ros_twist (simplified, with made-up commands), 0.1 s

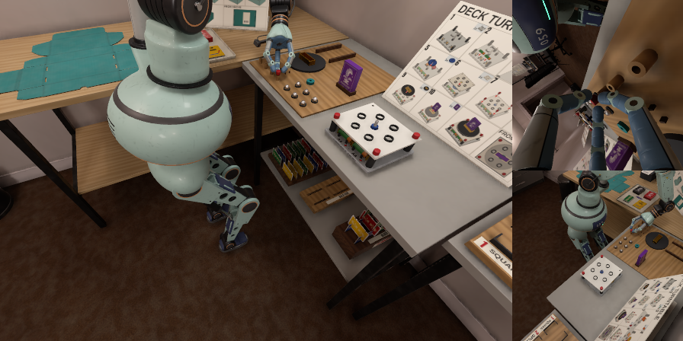R 289 64 841, -38 -68 -62, 90 -13 -41, 15, tips 0 -18 146, 8 5 145, -17 11 146. Base. Camera -160 -632 1278, 30 56 -77, 89 -45 2

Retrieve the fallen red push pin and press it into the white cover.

twist: {linear: {x: 0.000, y: 0.000, z: 0.000}, angular: {x: 0.00, y: 0.00, z: 0.00}}
gripper: {position: 0.016}
thumb: {thumb_x: 0.000, thumb_y: 0.000, thumb_z: 0.000}
index: {index_x: 0.000, index_y: 0.000, index_z: 0.000}
middle: {middle_x: 0.000, middle_y: 0.000, middle_z: 0.000}
cmd_vel: {linear: {x: 0.000, y: 0.000}, angular: {z: 0.00}}
